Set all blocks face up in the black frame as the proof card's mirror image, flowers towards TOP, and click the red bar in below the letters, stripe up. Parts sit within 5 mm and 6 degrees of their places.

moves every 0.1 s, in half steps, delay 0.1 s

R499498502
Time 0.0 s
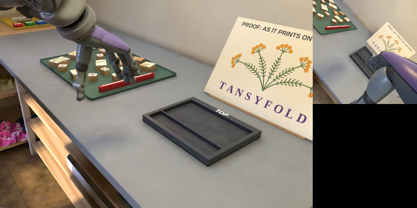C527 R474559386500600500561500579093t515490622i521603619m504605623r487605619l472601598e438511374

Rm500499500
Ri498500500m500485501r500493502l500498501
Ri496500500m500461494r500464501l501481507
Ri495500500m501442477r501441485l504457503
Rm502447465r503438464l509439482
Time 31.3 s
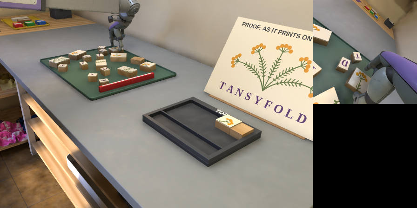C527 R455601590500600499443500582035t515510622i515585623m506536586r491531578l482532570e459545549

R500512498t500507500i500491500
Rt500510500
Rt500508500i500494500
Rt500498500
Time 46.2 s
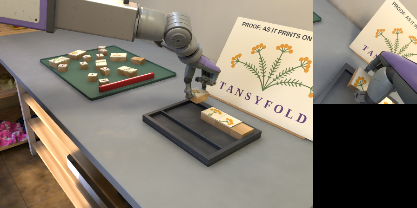C527 R533592446499600501579500562023t515515622i516575623m507533570r492529564l483531556e489537423

hold
R500502498500502498500
R498498500
R498498500500500500500
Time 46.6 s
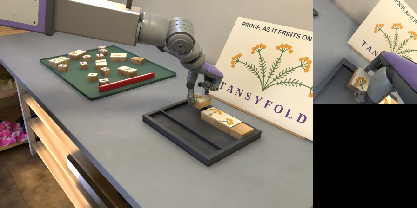C527 R534594444500600501579499561023t515515622i516575623m507533570r492529564l483531556e489539422

hold
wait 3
R498498500
R496498501
hold
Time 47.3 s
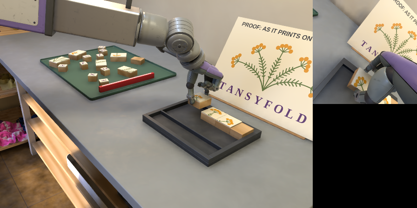C527 R534594444500600501579500561023t515515622i516575623m507533570r492529564l483531556e489539423

hold
hold
R502506500500502498500
R504514501502502498500
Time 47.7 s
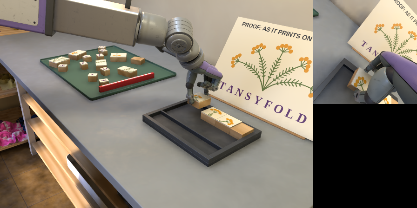C527 R533594445500600501579500561023t515515622i516575623m507533570r492529564l483531556e489539423

R504520501
R500524498
R498524498
R500518498
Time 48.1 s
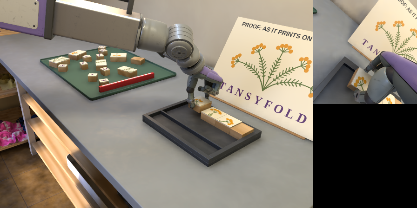C527 R534599445500600502580499560023t515515622i516575623m507533570r492529564l483531556e490544422

R504508499
R508502500t502510499i500491499
R506500501t501503500i500497500r500500499l500500501
Rt500499500i500501500r500500501l500500501
